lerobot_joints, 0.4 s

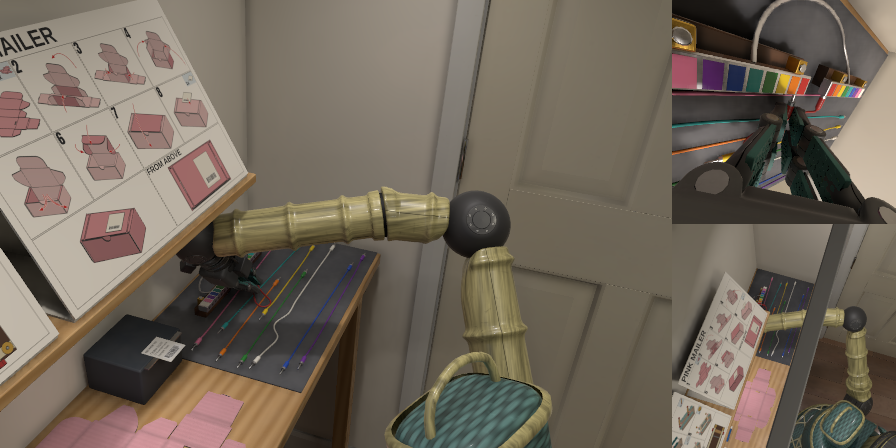R joints 148 21 49 95 -72 -101 22, 730 -185 37, 19 -61 -77, 36 -68 64, 6. Torso joints 97. Base. Camera -118 454 763, 60 -64 -48, -70 -71 6
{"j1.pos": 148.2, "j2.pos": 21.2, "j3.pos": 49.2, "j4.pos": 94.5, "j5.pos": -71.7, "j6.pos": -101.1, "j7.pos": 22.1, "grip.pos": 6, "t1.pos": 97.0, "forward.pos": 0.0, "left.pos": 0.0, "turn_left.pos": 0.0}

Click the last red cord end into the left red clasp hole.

{"j1.pos": 148.0, "j2.pos": 20.9, "j3.pos": 49.1, "j4.pos": 94.2, "j5.pos": -71.9, "j6.pos": -100.8, "j7.pos": 22.3, "grip.pos": 0, "t1.pos": 97.1, "forward.pos": 0.0, "left.pos": 0.0, "turn_left.pos": 0.0}
